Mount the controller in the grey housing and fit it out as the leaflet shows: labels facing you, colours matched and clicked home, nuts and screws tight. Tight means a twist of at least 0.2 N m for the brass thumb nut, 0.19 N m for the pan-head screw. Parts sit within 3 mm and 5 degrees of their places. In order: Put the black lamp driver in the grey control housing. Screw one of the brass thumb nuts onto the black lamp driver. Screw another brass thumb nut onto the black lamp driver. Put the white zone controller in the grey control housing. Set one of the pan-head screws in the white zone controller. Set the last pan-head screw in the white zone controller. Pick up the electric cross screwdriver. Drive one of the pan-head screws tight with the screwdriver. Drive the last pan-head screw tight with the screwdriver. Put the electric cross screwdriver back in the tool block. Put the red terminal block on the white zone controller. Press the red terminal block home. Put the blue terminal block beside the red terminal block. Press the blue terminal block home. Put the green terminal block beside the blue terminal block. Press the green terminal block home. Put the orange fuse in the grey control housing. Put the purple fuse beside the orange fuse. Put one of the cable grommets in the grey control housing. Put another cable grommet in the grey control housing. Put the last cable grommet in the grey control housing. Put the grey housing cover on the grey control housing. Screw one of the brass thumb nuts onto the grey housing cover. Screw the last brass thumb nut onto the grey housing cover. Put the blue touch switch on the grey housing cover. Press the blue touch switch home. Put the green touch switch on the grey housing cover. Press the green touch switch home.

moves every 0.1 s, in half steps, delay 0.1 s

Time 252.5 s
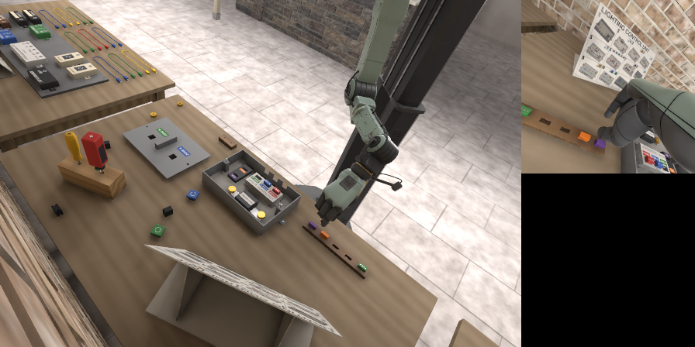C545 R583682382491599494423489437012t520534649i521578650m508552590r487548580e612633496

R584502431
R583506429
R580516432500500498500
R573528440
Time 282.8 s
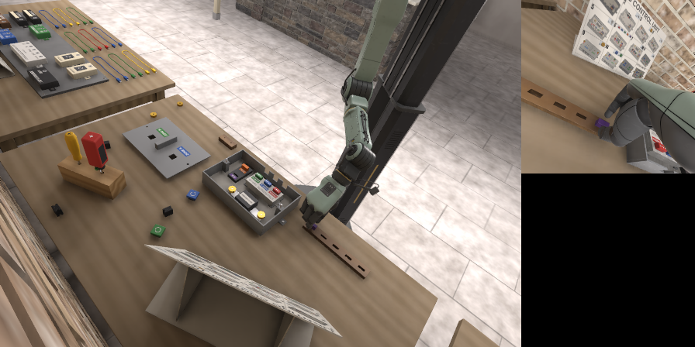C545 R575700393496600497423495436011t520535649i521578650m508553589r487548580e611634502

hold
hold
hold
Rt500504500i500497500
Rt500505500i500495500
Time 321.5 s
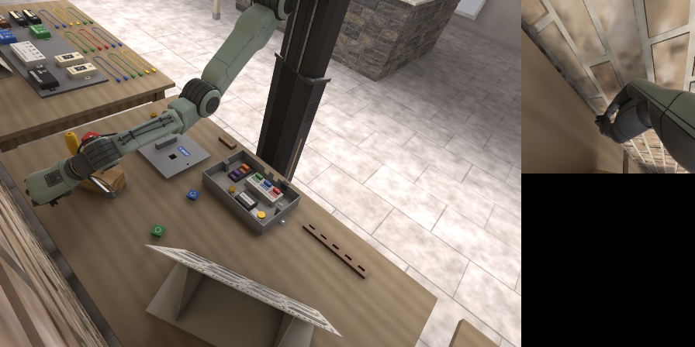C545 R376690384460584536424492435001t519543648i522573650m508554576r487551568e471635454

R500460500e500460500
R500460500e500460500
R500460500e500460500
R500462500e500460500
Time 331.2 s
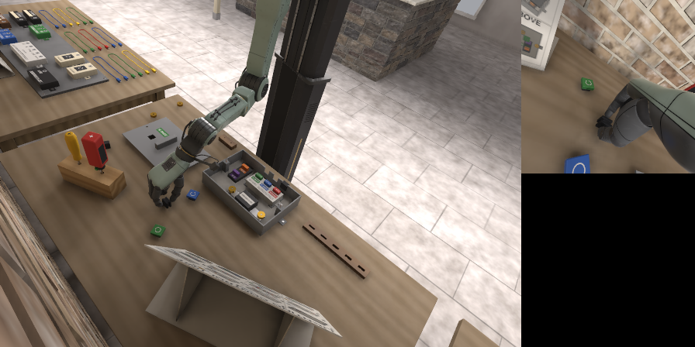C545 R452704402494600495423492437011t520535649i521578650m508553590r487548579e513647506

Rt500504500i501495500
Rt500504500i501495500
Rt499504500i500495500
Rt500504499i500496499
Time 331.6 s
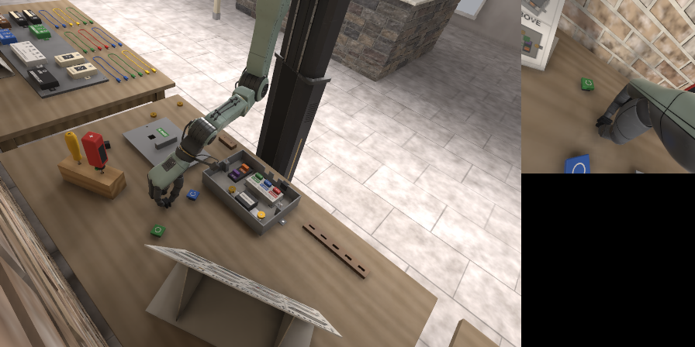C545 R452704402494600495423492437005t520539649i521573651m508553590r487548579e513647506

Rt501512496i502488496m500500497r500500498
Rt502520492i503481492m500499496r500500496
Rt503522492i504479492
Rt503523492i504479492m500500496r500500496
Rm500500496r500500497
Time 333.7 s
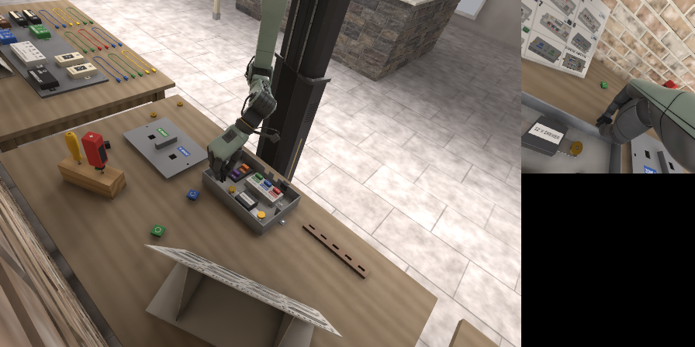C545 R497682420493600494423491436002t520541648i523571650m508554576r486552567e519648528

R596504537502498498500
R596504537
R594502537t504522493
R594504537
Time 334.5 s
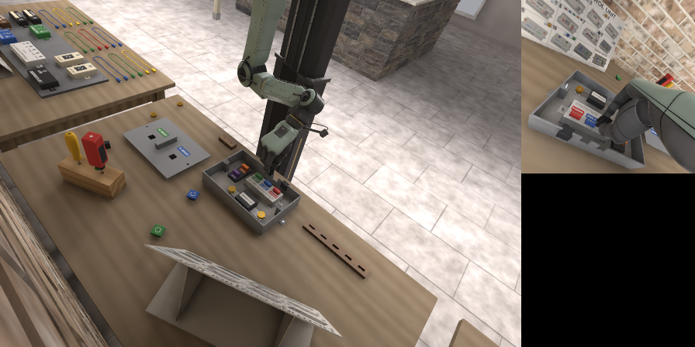C545 R537684435493600493424490436002t520541648i523571650m508554576r486552567e511648530

R531524512
R511514506
hold
R500500500502500498500
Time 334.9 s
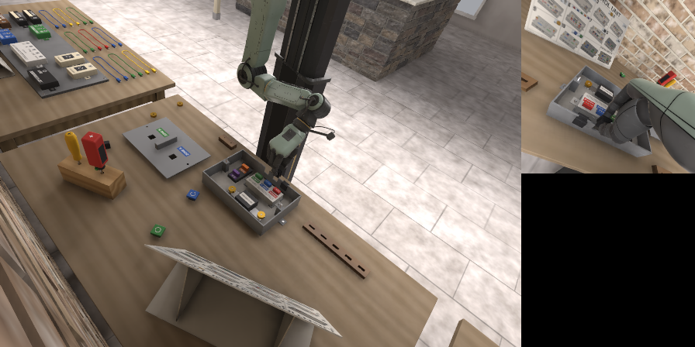C545 R543688438494600494424491435002t520541648i523571650m508554576r486552567e511648528

R500500500
hold
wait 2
R500502500
R500506502502502500500
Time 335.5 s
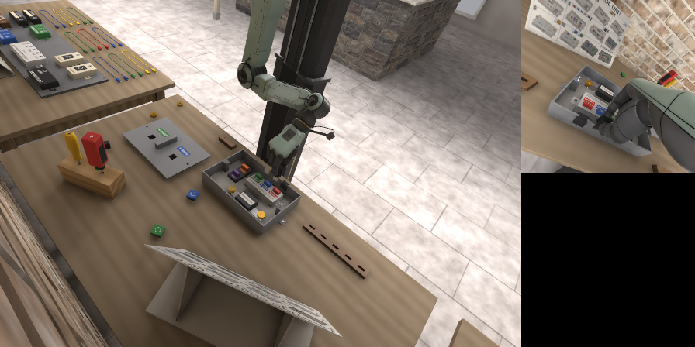C545 R543688438495600495424492435002t520541648i523571650m508554576r486552567e511648528

R500510502502504500500
R500510500
R500510500t504522492
R500510500
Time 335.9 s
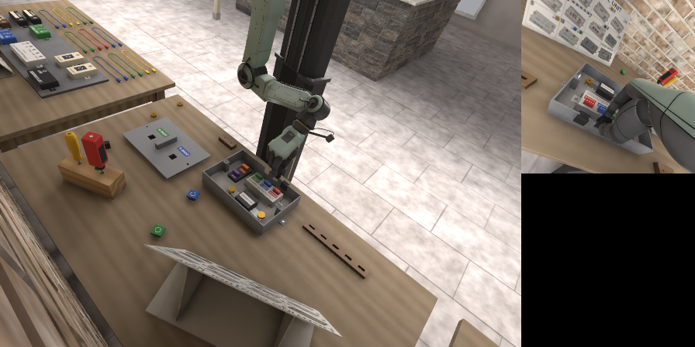C545 R543690438495600496423493437002t520541648i523571650m508554576r486552567e511648528

R500510500
R500512500
R500512500
R500510500
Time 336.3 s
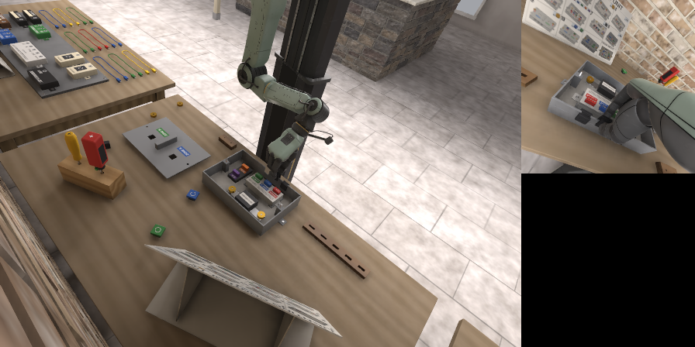C545 R543693438495600496423493437002t521541648i523571650m508554576r486552567e511648528

R500510500
R500512500
R500512502
R500510500
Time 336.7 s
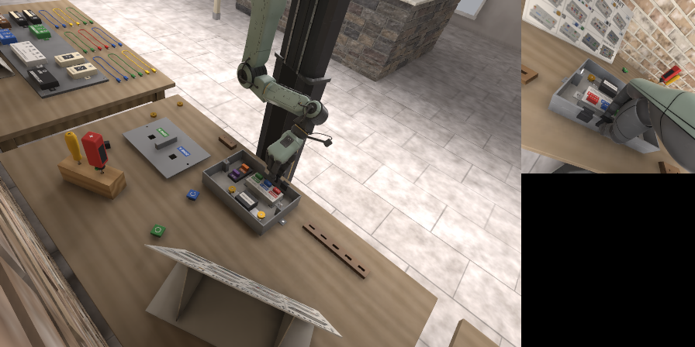C545 R543695438495600496423493437002t521541648i523571650m508554576r486552567e511648528

R500510500
R500510500
R500500500
Rt505521492
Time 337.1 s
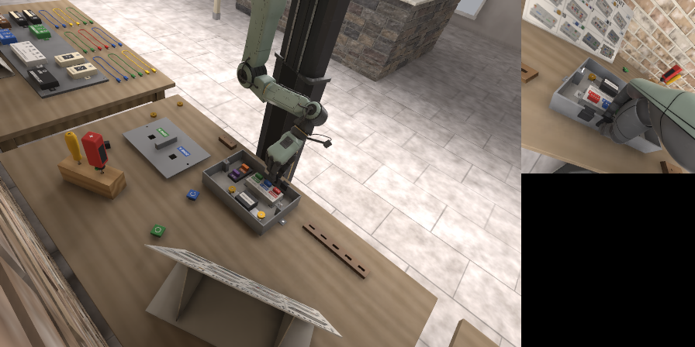C545 R543696438495600495423493437002t521541648i523571650m508554576r486552567e511648528

hold
hold
hold
hold
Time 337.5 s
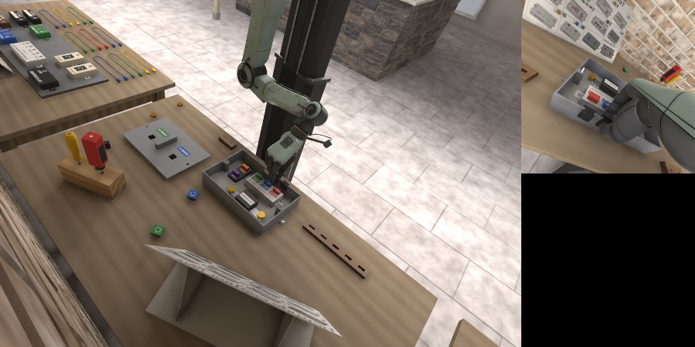C545 R543696438495600495423493437002t521541648i523571650m508554576r486552567e511648528

R500500500t502514496i501485495
Rt500503499i500497499
Rt500499500i500501500
hold
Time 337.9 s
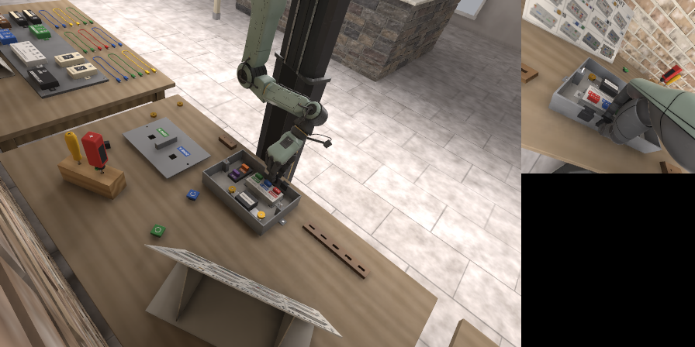C545 R543696438495600495423493437004t521540648i522572650m508554576r486552567e511648528

Ri500501500
Rt500499500
Rt500497500i500503500
Rt500493500i499506500m500499505r500498504
Rt499494500i498506500m500498509r500497508
Rt499497500i498503500m500498509r500497509
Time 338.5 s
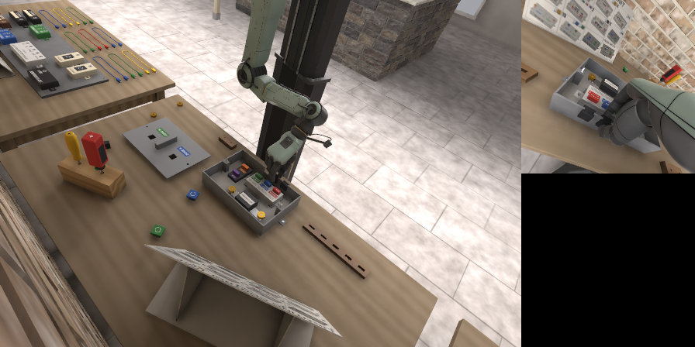C545 R543696438495600496423493437010t521536648i522576650m508554577r487552568e511648528

Rm500499508r500498507
Rt499500500r500499505
Rr500500503
Rm500501502
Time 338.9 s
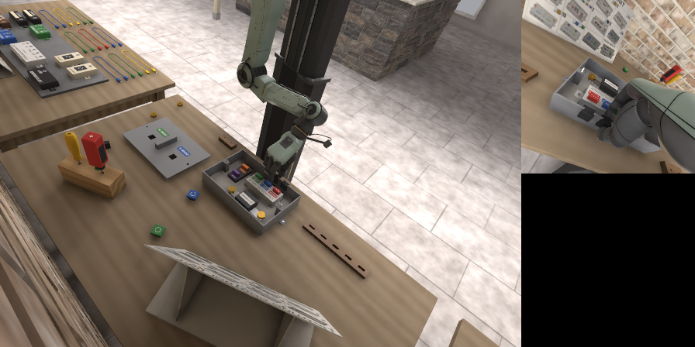C545 R543696438495600496423493437013t520533648i520580650m508552587r487548578e511648528

hold
hold
R498488500
R494458499
R483432497
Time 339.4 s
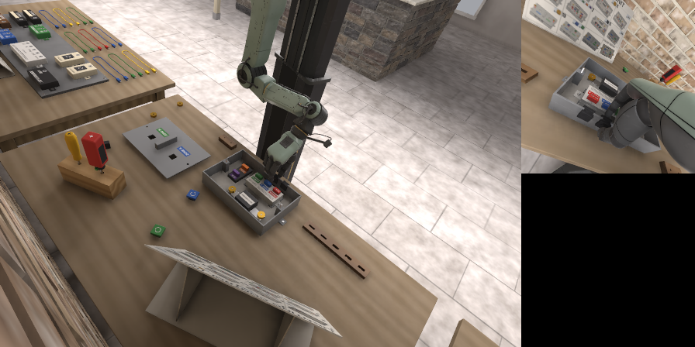C545 R543695438495600495423493437014t520533648i520579650m508553589r487548579e511648528

R460424492500498500500
R436430487
R419448484500498500500
R413466484500496500500
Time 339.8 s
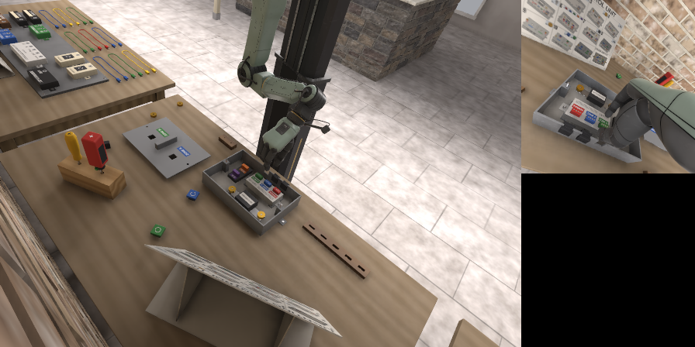C545 R535680436495600496424494436014t520533648i520579650m508553589r487548579e511648531

R413478484500496500500
R415486483498496500500
R417492483
R417496485498498502500
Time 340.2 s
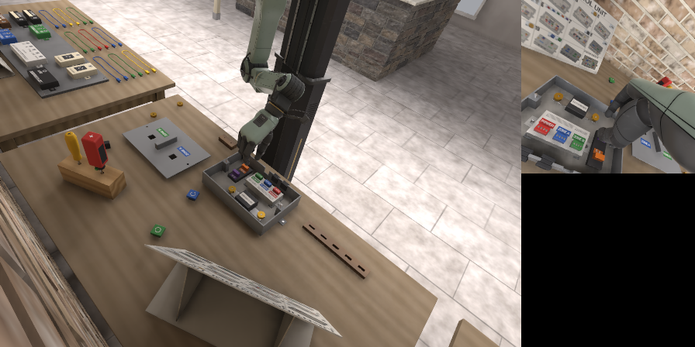C545 R516674433497600496426495433014t520533648i520579650m508553589r487548579e514647537

R419498484498496502500
R417500485498496500500
R415500485
R415500483498498500500
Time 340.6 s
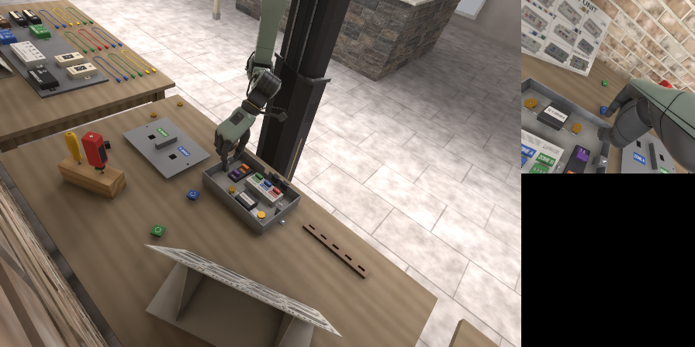C545 R497673430498600495428496431014t520533648i520579650m508553589r487548579e520647537

R412500482498496502500
R408502483498496502500
R405502485498494500500
R402500490498492500500
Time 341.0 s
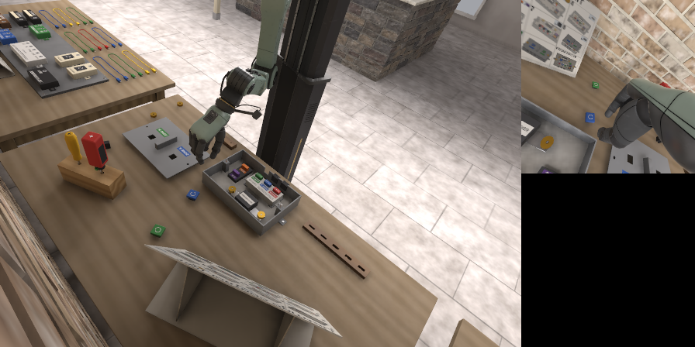C545 R478673426499600495430495429014t520533648i520579650m508553589r487548579e523648530

R404500500498486502500
R406502508500482502500
R410500517500478502500
R416500526498474502500
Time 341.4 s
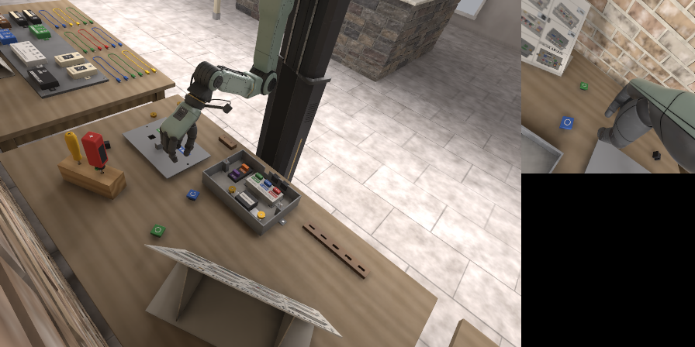C545 R457673426500600494438495422014t520533648i520579650m508553589r487548579e520649520

R417500534498470502500
R416500538500468502500
R415500541500466502500
R415500542500464502500
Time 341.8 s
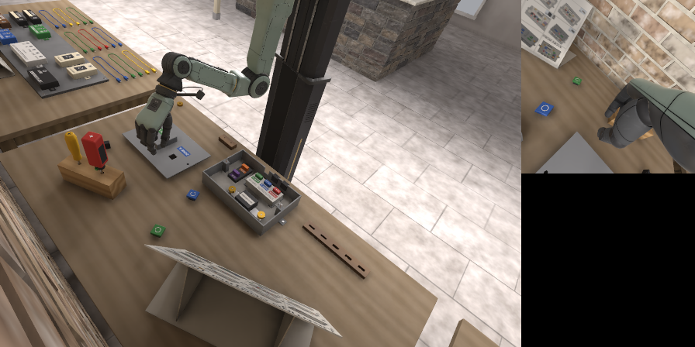C545 R438673433500600494457494410014t520533648i520579650m508553589r487548579e512648513

R415500542500464502500
R415500542500464502500
R415500542500464500500
R415500542500464500500
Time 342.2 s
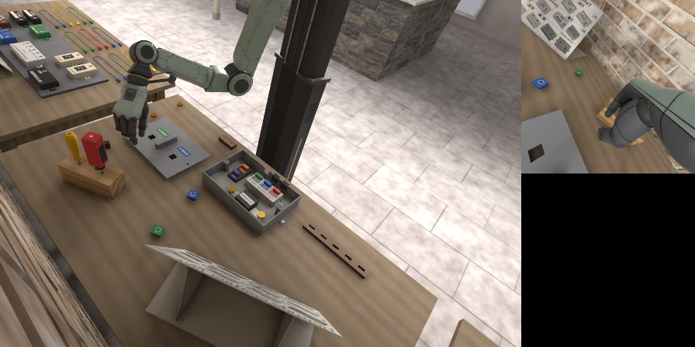C545 R419673443501600493485493401014t520533648i520579650m508553589r487548579e494645509

R415500541500464502500
R416502540500466502500
R422504539500468502500
R432508535500470502500
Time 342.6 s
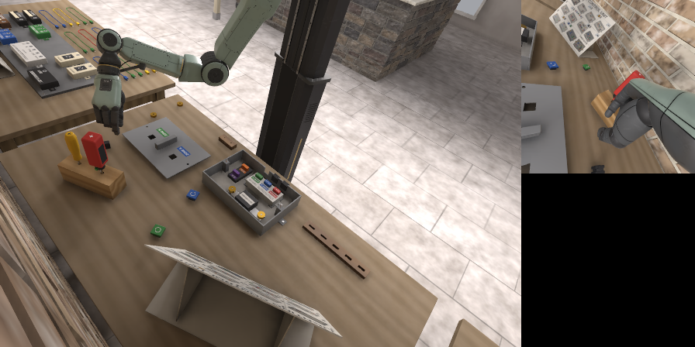C545 R401674452503600493512492401014t520533648i520579650m508553589r487548579e472636507

R437512532500474502500
R446518526500478502500
R457526521500482502500
R474524514500490502500
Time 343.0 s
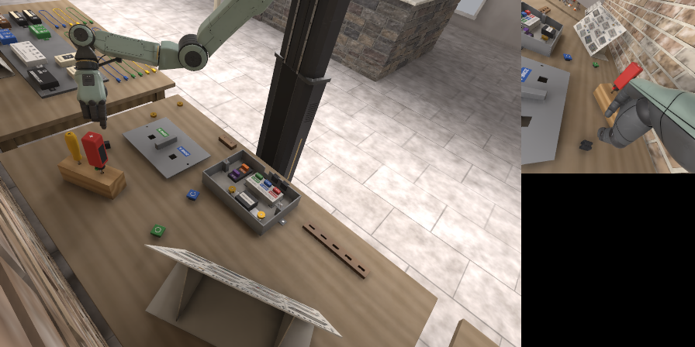C545 R387677460504600492533492406014t520533648i520579650m508553589r487548579e454624507

R489512504500496502500
hold
R502498500
hold
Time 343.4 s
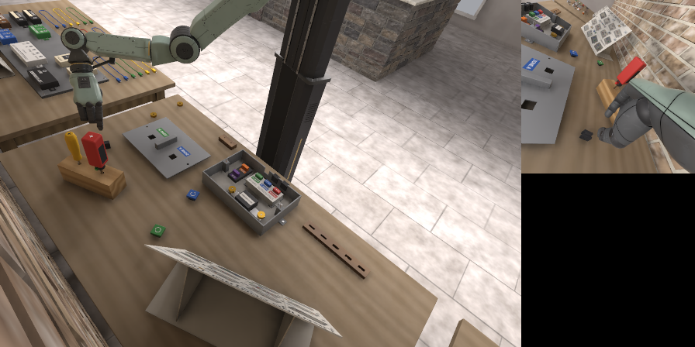C545 R383680462503600493538492408014t520533648i520579650m508553589r487548579e449620507

R500504500
R500518500e500518500
R500534500e500536500
R500544500e500544500
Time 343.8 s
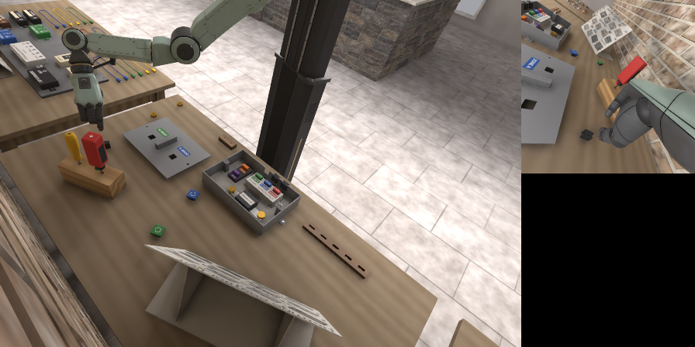C545 R383682462503600493538492408014t520533648i520579650m508553589r487548579e449621507

R500544498e500542500
R500538500e500542500
R500524500e500532500
hold
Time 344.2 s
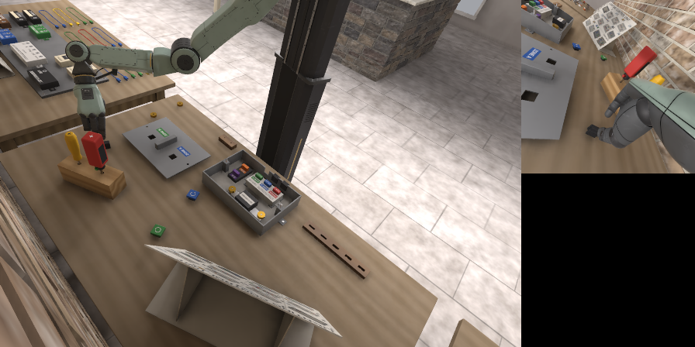C545 R383691461503600493538492408014t520533648i520579650m508553589r487548579e449631507

hold
hold
hold
Rt500499500i500501500
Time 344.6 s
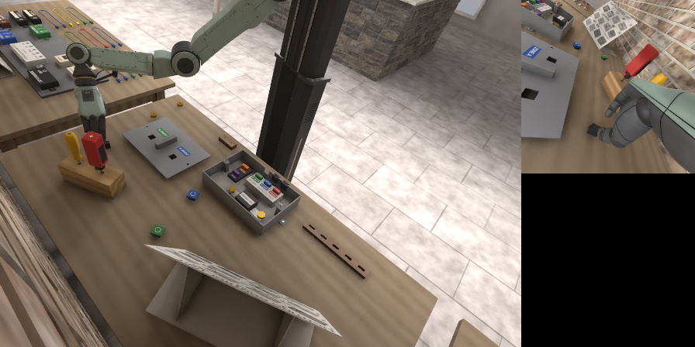C545 R383692461503600493538492408014t520533648i520580650m508553589r487548579e449633507

hold
hold
Rt500499500
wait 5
R500520502
R500538502
R498540500
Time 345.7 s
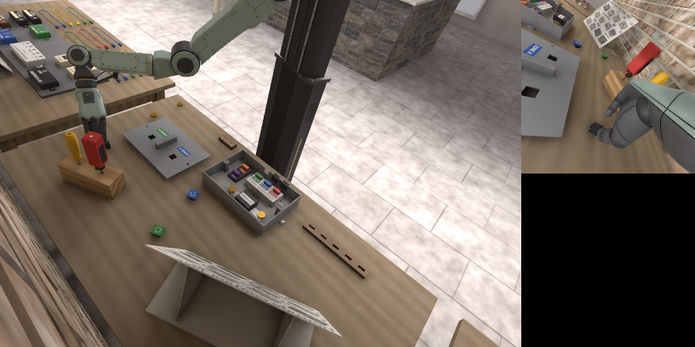C545 R383696462503600493538492408016t519531648i521580650m508553589r487548579e449632507

R498534500
R500528500
R502520500
R502510500
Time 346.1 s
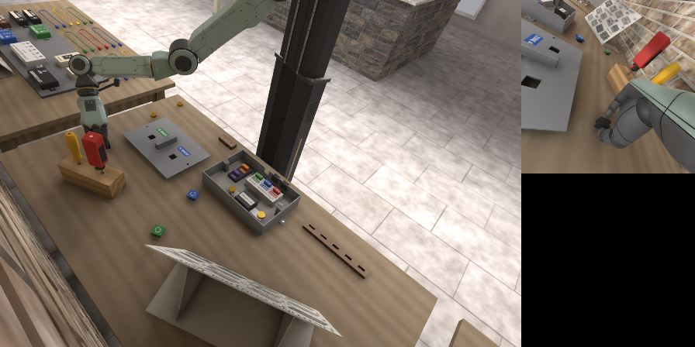C545 R383703462503600493538492408016t519531648i521580650m508553589r487548579e448631506

hold
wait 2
Rt500503500i500495500
Rt500505500i500494500
Ri501494500
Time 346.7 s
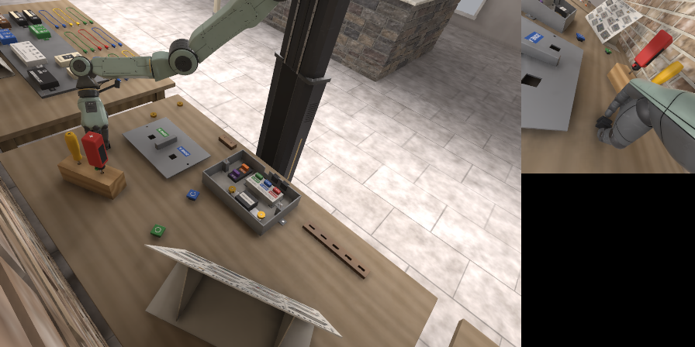C545 R383703462503600493538492408015t519532648i521580650m508553589r487548579e448631506

Rt500504500i501493500
Rt500503500i501494500
Rt500504500i501494500
Rt500501500i500497499
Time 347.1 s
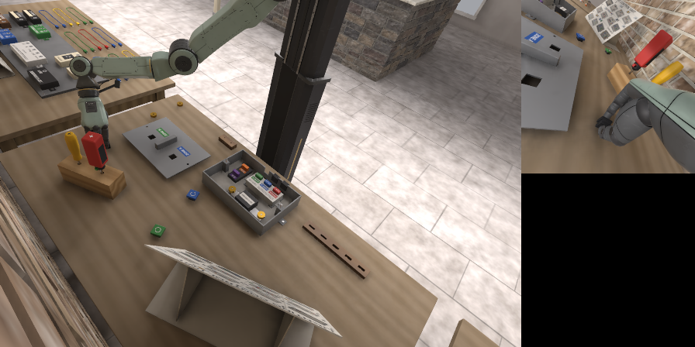C545 R383703462503600493538492408006t520537649i521571651m508553589r487548579e448631506

Rt500508498i501490497m500500498r500500499
Rt502517495i503482493m500499496r500500496
Rt502523492i504477491
Ri504478491m500500496r500500496
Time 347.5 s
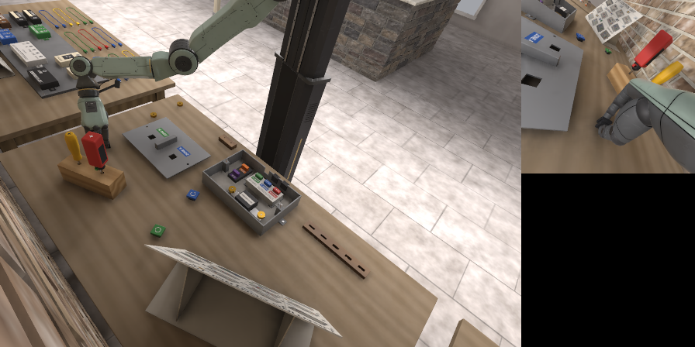C545 R383703462503600493538492408004t519538649i521569650m508553588r487549578e448631506

Rt502523492i504477491m500500496r500500497
Rm500500496r500500497
Rm500500496r500501497
hold
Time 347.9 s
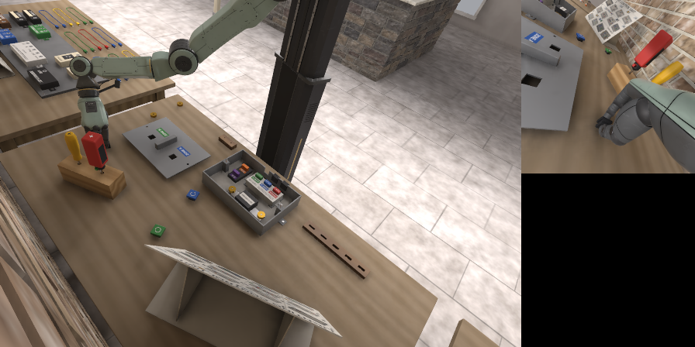C545 R383703462503600493538492408002t519539648i522569650m508552582r487549573e448631506

R500496500m500500496r500501497
R500484500e498484500
R500470500m500501497r500501497e498464500
R500456500e498456500
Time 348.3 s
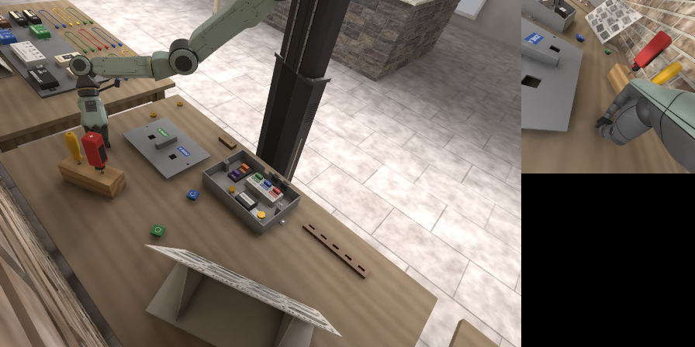C545 R383702462503600493538492408003t519539648i522569650m508552578r487550570e448630506

R500448502e502460502
R500450500t503522493m500501499r500501499e502462502
R500458500e500460500
R502462500e500460500
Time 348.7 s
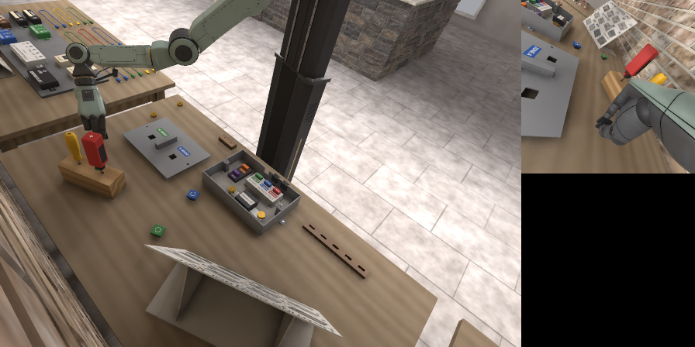C545 R383691462503600493538492408003t519539648i522569650m508554577r487551568e448621506

R500458500e500458500
R500458500e500458500
R500462500e498458500
R502472500e496456499
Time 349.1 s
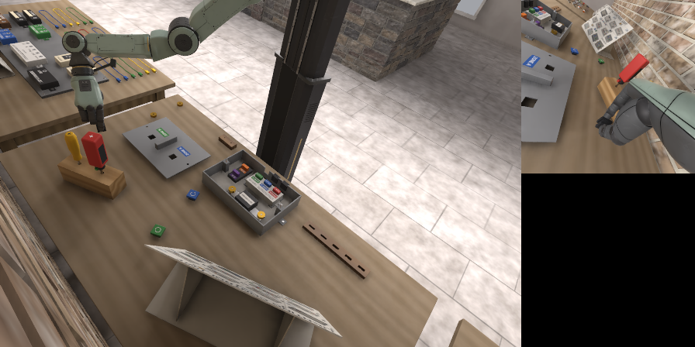C545 R383682462503600493538492408004t519539648i522569650m508554576r486551567e448612506

Re496472499
R500498500
hold
hold
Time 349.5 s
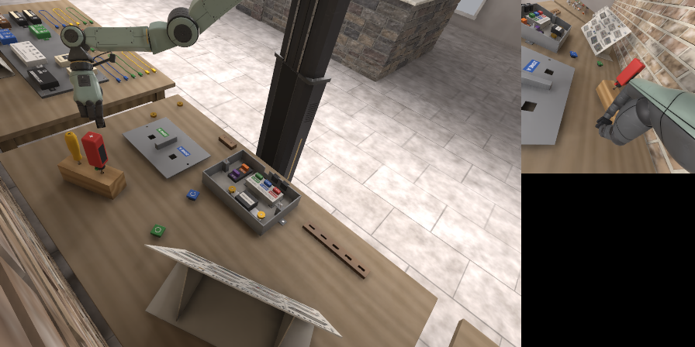C545 R383679462503600493538492408004t519539648i522569650m508554576r486551567e448606506

hold
R519500484500510500500
R539500469500518500500
R551502461502522500500t504523492i504478491
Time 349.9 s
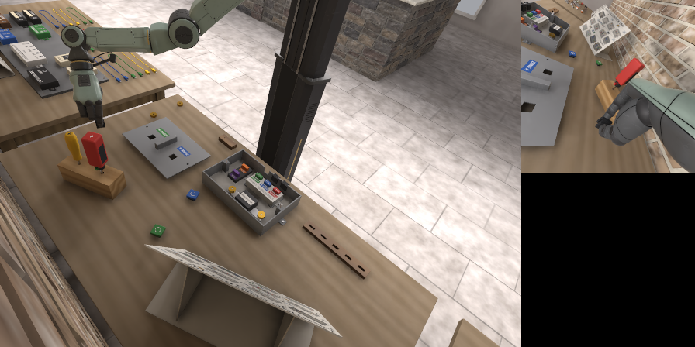C545 R384678460503600493535492407004t519539648i522569650m508554576r486551567e450608506

R556500455502524498500
R563502450500528498500
R568502445500532500500
R577502441500534500500
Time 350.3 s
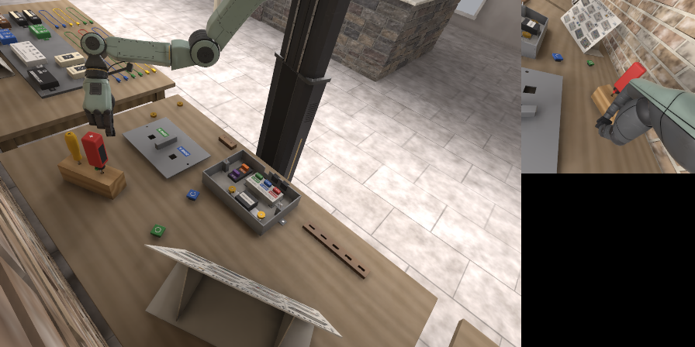C545 R396679450502600493516493402004t520539648i522569650m508554576r486551567e468621505

R581502436500536498500
R581502436500536498500
R581502436498536500500
R581504436498536500500
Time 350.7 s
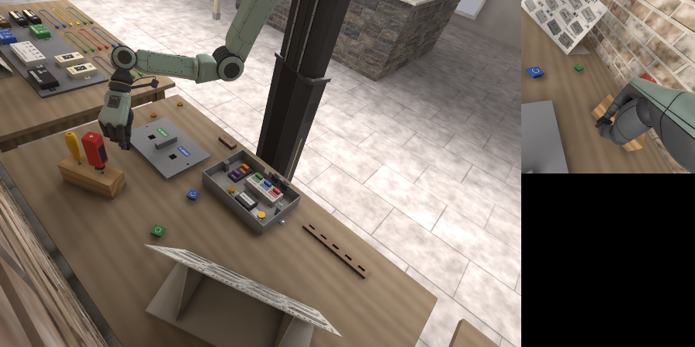C545 R414679436501600494489494401004t520539648i522569650m508554576r486551567e489631505

R579504436500534498500
R581502438500536498500
R581502440498536500500
R582502444498534500500
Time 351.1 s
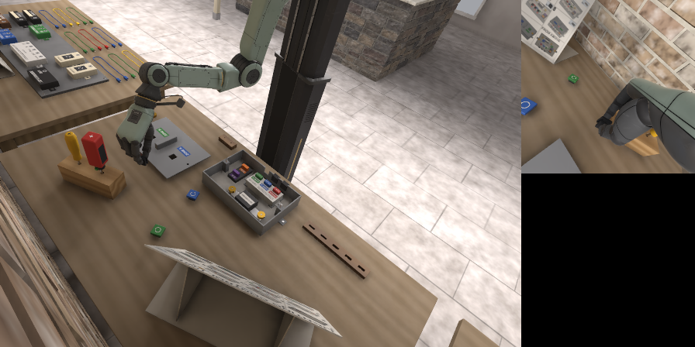C545 R431680422500600494462495408004t520539648i522569650m508554576r486551567e505634508

R589502459498530500500
R599502475498528500500
R603502493498524498500
R604502507500518498500
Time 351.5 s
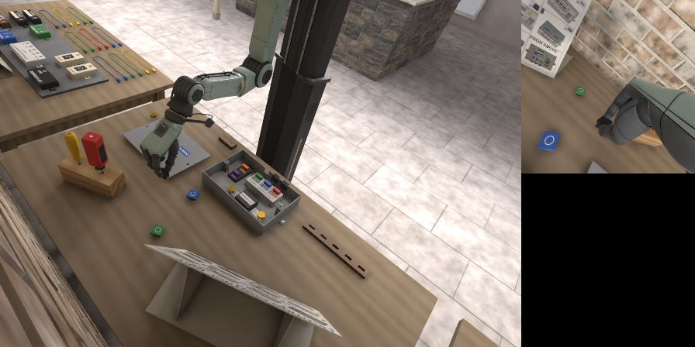C545 R451680412498600494441494420004t520539648i522569650m508554576r486551567e515636513

R603504521500514500500
R602504528500512500500
R599504534500510498500
R596504539500508498500
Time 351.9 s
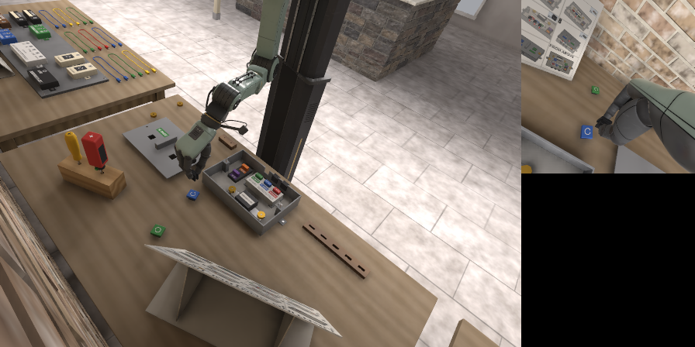C545 R474681416496600494431493428004t520539648i522569650m508554576r486551567e521636525

R593504544502506500500
R589504545502504500500
R585506543
R580506540502502498500
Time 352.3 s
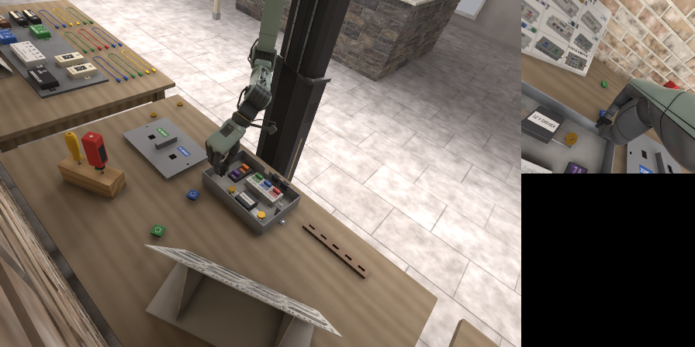C545 R495681425495600494428492432004t520539648i522569650m508554576r486551567e520634538

R576506539502504498500
R573506538
R573508538504502497500
R573510538504504499500
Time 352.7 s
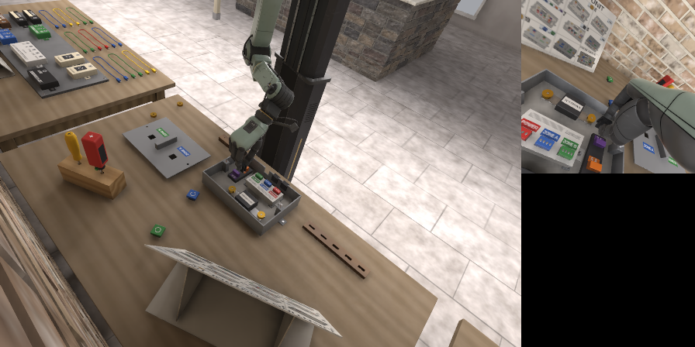C545 R512682434494600493426491433004t520539648i522569650m508554576r486551567e512633544

R573512538
R571516536504502497500
R560522530504502497500
R548524523504502499500
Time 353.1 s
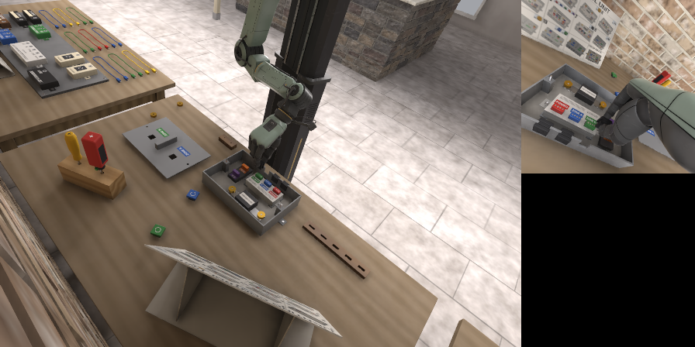C545 R528684442494600493424491435004t520539648i522569650m508554576r486551567e505632541

R528518515
hold
hold
hold
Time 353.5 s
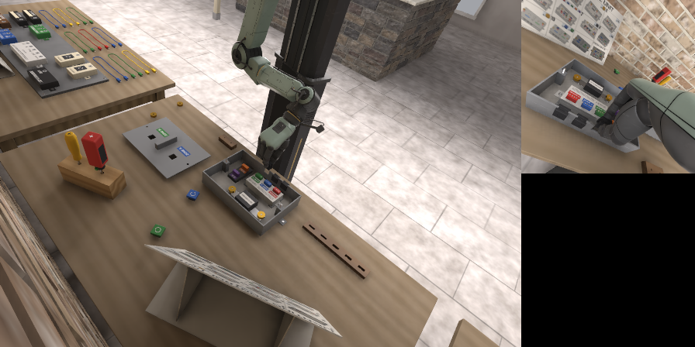C545 R535687445493600494424491436004t520539648i522569650m508554576r486551567e503633537

hold
hold
hold
R500502500
R500508500502498500500
